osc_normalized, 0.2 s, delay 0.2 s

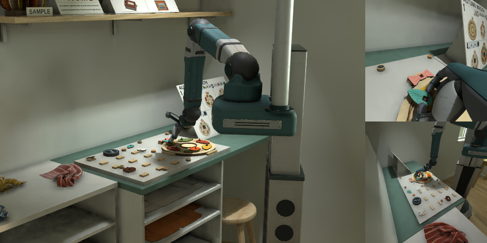R 378 -458 43, 49 -4 -87, -2 -100 3, 15, tips 17 25 107, 17 67 108, 6 44 68. Base. Camera 65 1711 676, 11 -97 -24, -99 -12 0

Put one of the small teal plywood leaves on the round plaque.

[0.002, -0.005, -0.009, 0.000, 0.003, -0.004, 0.77, 0.000, 0.000, 0.000, 0.000, 0.000, 0.000, 0.000, 0.000, 0.000, 0.000, 0.000, 0.000]
